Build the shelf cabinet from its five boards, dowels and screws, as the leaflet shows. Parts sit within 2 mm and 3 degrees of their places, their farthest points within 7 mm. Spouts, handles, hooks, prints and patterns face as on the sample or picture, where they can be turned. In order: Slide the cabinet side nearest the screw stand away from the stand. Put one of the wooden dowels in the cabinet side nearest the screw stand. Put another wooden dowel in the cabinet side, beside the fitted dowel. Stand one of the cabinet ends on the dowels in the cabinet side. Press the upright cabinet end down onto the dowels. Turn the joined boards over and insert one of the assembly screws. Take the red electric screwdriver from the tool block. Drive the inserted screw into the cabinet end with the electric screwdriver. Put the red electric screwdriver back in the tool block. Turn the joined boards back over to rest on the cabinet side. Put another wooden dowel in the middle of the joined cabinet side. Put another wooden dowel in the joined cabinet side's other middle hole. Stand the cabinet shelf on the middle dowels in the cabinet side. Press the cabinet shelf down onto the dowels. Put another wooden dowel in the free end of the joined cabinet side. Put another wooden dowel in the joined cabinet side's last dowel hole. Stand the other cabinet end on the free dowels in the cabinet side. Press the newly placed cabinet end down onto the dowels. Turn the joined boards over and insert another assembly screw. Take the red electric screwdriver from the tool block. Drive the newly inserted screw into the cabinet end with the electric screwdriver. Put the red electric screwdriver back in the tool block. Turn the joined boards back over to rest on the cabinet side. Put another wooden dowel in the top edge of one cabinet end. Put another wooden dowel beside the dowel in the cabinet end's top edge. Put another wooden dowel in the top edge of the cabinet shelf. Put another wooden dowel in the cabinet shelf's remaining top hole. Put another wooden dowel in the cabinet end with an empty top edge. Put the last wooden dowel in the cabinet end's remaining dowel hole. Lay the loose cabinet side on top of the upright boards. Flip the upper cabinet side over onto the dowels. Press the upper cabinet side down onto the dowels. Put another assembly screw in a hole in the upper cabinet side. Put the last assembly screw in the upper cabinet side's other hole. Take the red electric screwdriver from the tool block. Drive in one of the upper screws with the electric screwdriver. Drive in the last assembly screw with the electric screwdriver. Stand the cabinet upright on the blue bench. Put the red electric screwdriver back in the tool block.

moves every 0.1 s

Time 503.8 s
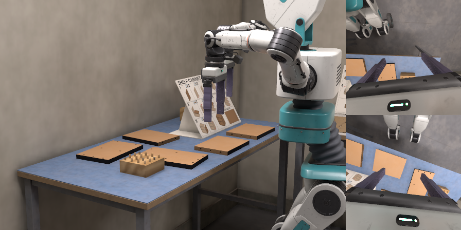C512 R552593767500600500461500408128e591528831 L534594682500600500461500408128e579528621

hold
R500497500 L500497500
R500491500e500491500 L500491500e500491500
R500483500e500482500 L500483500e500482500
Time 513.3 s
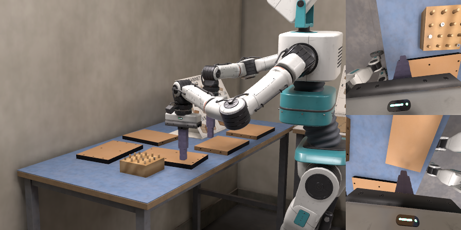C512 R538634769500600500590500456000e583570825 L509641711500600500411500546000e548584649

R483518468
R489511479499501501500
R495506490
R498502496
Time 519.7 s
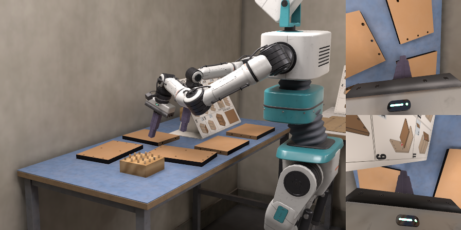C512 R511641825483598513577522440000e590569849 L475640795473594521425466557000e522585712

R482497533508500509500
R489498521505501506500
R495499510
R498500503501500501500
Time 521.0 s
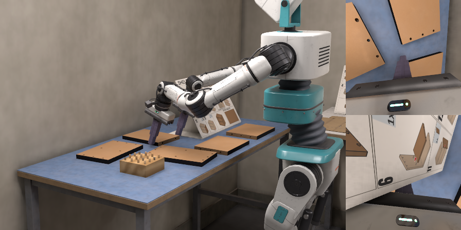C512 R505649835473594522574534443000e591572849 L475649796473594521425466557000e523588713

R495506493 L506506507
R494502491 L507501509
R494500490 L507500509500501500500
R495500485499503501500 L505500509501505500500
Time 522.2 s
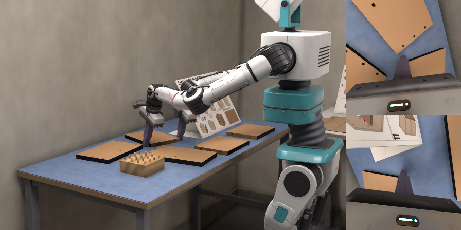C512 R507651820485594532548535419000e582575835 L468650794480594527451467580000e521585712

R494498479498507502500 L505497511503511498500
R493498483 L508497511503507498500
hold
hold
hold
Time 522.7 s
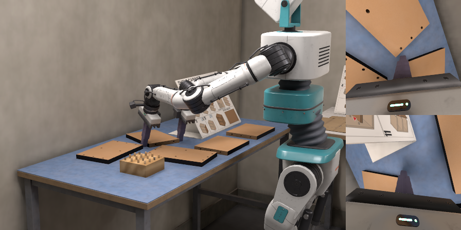C512 R507651818487594533543535417000e581575831 L467650794481594528456466583000e521584713

R497498493498499503500 L507498509
R501498495 L502498506
R504498499 L499496503
R507497502 L496493500
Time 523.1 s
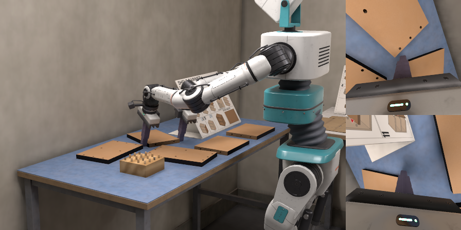C512 R508650817485594531543535417000e582575834 L466650795483594530457465583000e521583713

R506493504 L496485497500500499500
R503487502 L499479494500499499518
R501483500 L503482485499497498500
R500484500e498489504 L506490472497495497500
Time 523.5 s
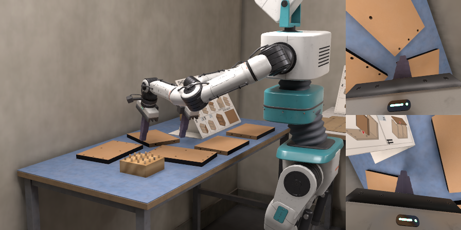C512 R509646818484594531543535417000e583574837 L466643793484594530456466583000e519582710

R500491500 L510493457496492496500
R500497500 L513493444495489495500
L516494438494488494500
L517494436494488494500
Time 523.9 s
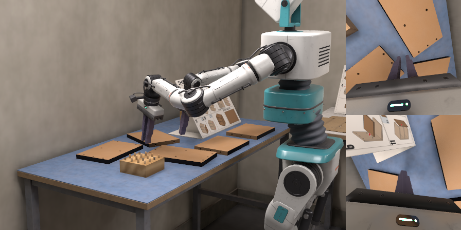C512 R509643818484594531543535417000e583572838 L471639769486597520441475577018e519583691

L516493436494488494500
L516493436494488493500
L516493436494487493500
L516493436494487493500
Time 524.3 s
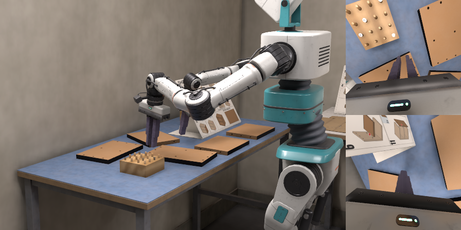C512 R509643818484594531543535417000e583572838 L477636744491599511427485567018e522581670

L516493439494488494500
L515494444494489494500e512482463
L511495457495492495500
L507497472497495497500
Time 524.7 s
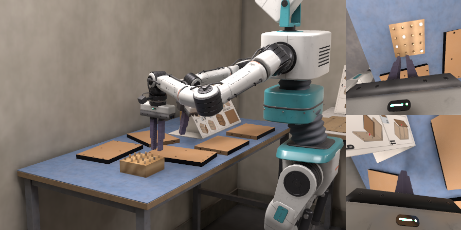C512 R509643818484594531543535417000e583572838 L484633717498600502415498553018e527574654

L504499486498497498500
hold
hold
hold
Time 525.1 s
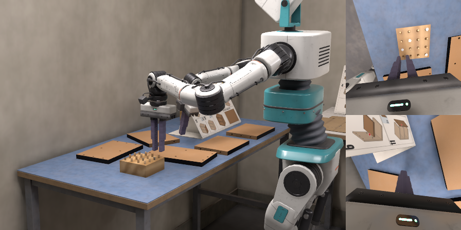C512 R509643818484594531543535417000e583572838 L485633714500600500414500551018e528573652

hold
hold
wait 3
L501506500
L501512501
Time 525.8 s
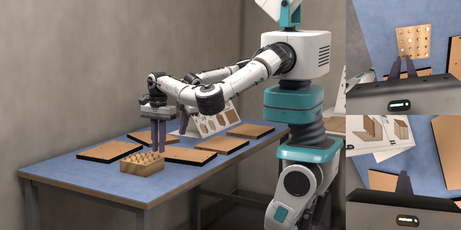C512 R509643818484594531543535417000e583572838 L485635714500600500414500551018e528573652

L501514500
L500512500500500500482
L500507500
hold
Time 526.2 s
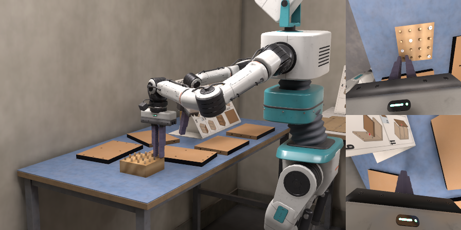C512 R509643818484594531543535417000e583572838 L485639714500600500414500551007e529575653

hold
hold
hold
L500498500
L500490500
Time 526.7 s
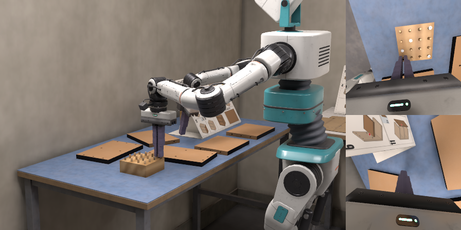C512 R509643818484594531543535417000e583572838 L486638714500600500414500551006e529575653

L500481501
L500481507
L499486516
L500494530
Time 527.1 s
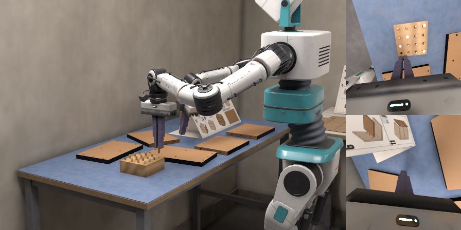C512 R509643818484594531543535417000e583572838 L485631719500600500414500551006e527574655

L500501543
L500505552
L500505558
L500505561
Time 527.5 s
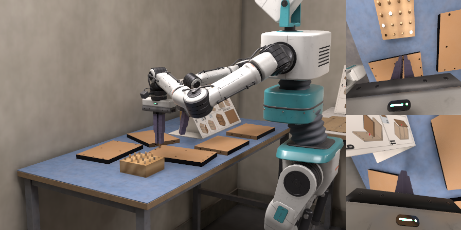C512 R509643818484594531543535417000e583572838 L486633739500600499414501551006e520580675

L500505560
L500505560
L500505558
L500505550
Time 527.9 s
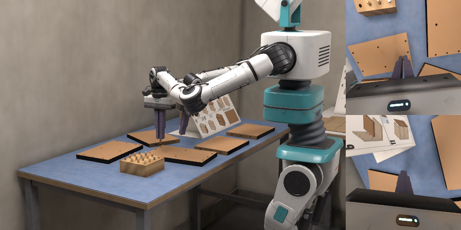C512 R509643818484594531543535417000e583572838 L486635766501600499414501551006e517581700

L500506539
L499510523
L500513509
L500509503
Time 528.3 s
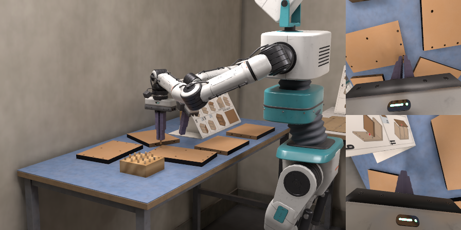C512 R509643818484594531543535417000e583572838 L486639777500600499414500551006e519581710

hold
L500501500
hold
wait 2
L500503499
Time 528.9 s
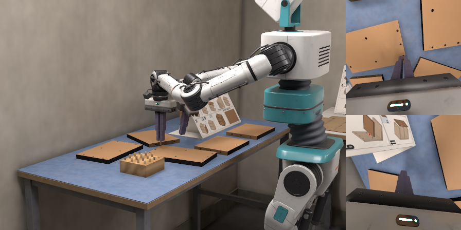C512 R509643818484594531543535417000e583572838 L486640777500600500414500551006e519581711

L500507499
L500510500
L500510500
L500510500
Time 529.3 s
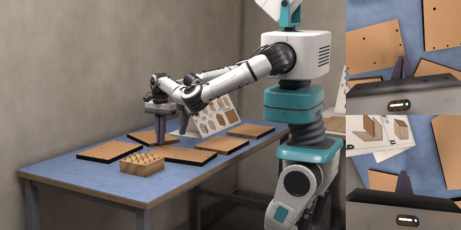C512 R509643818484594531543535417000e583572838 L486643777500600500414500551006e520582710

L500512499
L500513499
L500514499
L500513499
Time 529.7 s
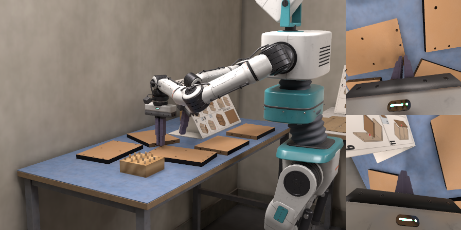C512 R510642818484594531543535417000e583572838 L486645777500600500414500551006e520583711

hold
hold
L500509499
L500505499
L500502500
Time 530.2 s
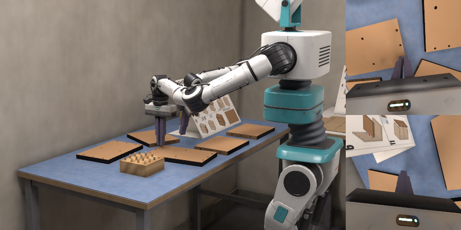C512 R510643818484594531543535417000e583572838 L486645777500600500414500551006e520583711

L500499500500500500512
L500498500
hold
hold
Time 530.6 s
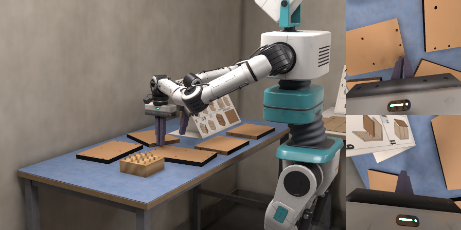C512 R509643818484594531543535417000e583572838 L486645777500600500414500551008e520583710

hold
hold
L500499500
L500492499
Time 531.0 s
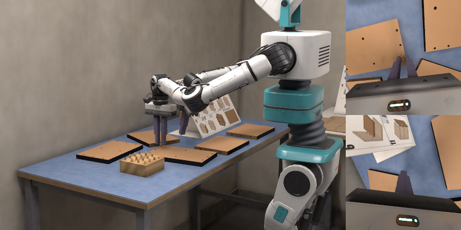C512 R509643818484594531543535417000e583572838 L486644777500600500414500551018e520583710

L499484497
R500500500 L498485489
L498491478
L497495464
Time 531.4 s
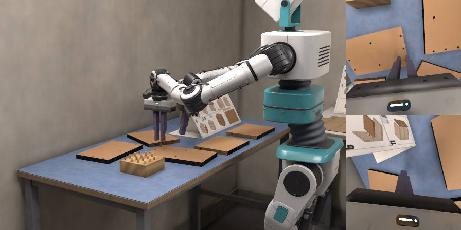C512 R509643818484594531543535417000e583572838 L485638770499600500414499551018e518582705

L495495452
L494495445
L494495442
L494494441
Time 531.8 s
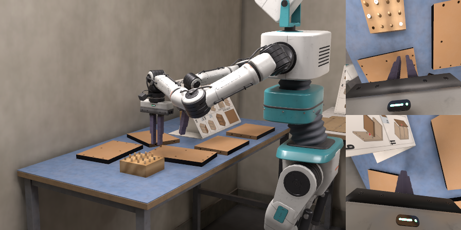C512 R509643818484594531543535417000e583572838 L482636746499600500414499551018e519582684

L494494442e508489451
L494495445e509486455
L494495450
L496496463
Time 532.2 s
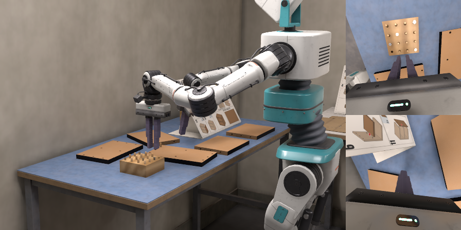C512 R509643818484594531543535417000e583572838 L480633722499600500414499551018e523577663

L497498476
L499499488
hold
hold
hold
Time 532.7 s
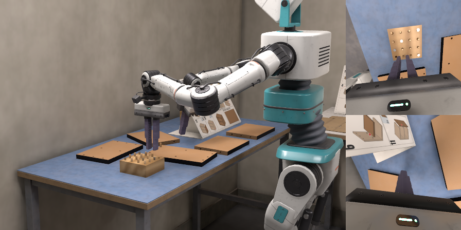C512 R509643818484594531543535417000e583572838 L479633718500600500414500551018e525575659

L500507500
L500513500
L500514500
L500512500500500500482
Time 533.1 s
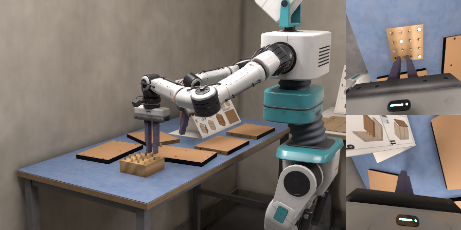C512 R509643818484594531543535417000e583572838 L479637718500600500414500551018e525576659

L500507500
hold
hold
hold
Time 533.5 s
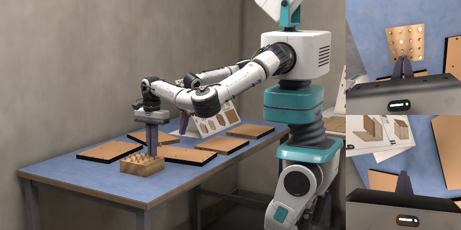C512 R509643818484594531543535417000e583572838 L479639718500600500414500551006e526577659

hold
L500498500
L500489500
L500481502
L499482508
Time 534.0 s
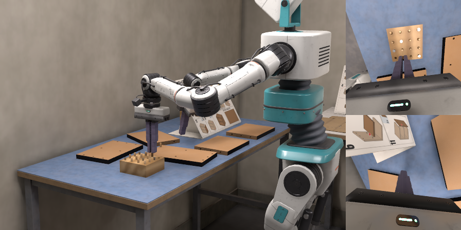C512 R509643818484594531543535417000e583572838 L479636718500600500414500551006e525575659

L498488516
L496496530
L495504543
L494508553
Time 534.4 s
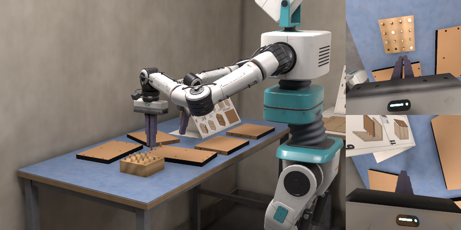C512 R509643818484594531543535417000e583572838 L478632731500600500414500551006e520577671

L494508557
L495508551
L495508541
L497511525
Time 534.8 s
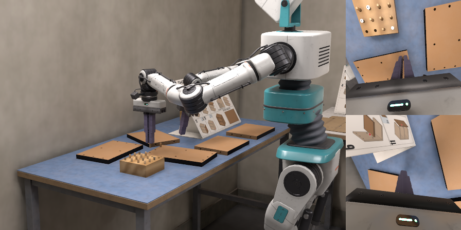C512 R509643818484594531543535417000e583572838 L475636753500600499414501551006e517579692

L498514511
L500511503
hold
hold
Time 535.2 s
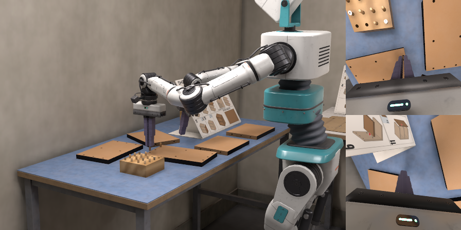C512 R509643818484594531543535417000e583572838 L475640756500600500414500551006e517581694

hold
hold
L500503499
L500507499
L500510499
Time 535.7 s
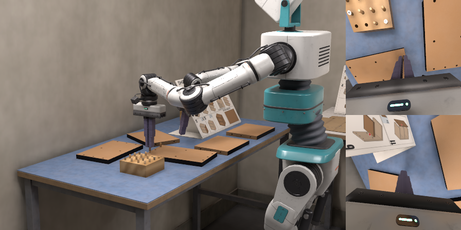C512 R509643818484594531543535417000e583572838 L475641756500600500414500551006e517581694

L500510500
L500510500
L501512500
L501514500
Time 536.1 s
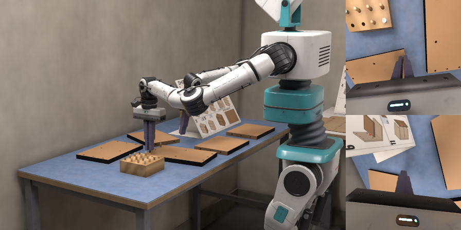C512 R509642818484594531543535417000e583572838 L475644756500600500414500551006e518582694

L501514500
L501513499
hold
L501513499
hold
